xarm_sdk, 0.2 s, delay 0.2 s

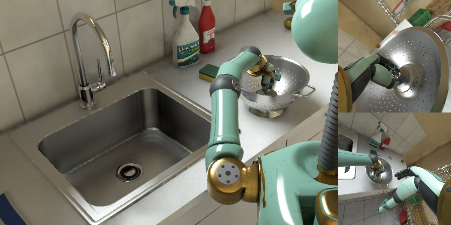R 384 4 519, 0 0 -100, 100 0 0, 81, tips 13 -10 103, 18 89 104, 3 90 105. L 584 48 254, 7 -7 -100, -89 44 -9, 13, tips 13 -25 104, 18 -52 105, 3 -50 105. Camera -541 221 999, 80 10 -60, 8 -100 -5
right.set_servo_cartesian([384.3, 4.0, 519.1, -179.9, 0.1, 90.0])
right.set_gripper_position(850)
right.move_thumb(12.6, -10.3, 103.3)
right.move_index(17.8, 89.0, 104.3)
right.move_middle(3.4, 89.6, 105.3)
left.set_servo_cartesian([584.3, 48.0, 254.2, -174.9, -1.6, -116.2])
left.set_gripper_position(138)
left.move_thumb(12.8, -25.1, 104.2)
left.move_index(18.3, -51.9, 105.0)
left.move_middle(3.0, -49.7, 104.8)

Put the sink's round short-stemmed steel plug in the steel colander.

right.set_servo_cartesian([384.0, 4.0, 519.2, -179.9, 0.0, 90.0])
left.set_servo_cartesian([586.1, 48.3, 223.0, -174.8, -1.6, -116.2])
left.set_gripper_position(1)
left.move_thumb(12.8, -38.1, 100.2)
left.move_index(17.3, -42.9, 102.0)
left.move_middle(3.4, -46.2, 103.5)
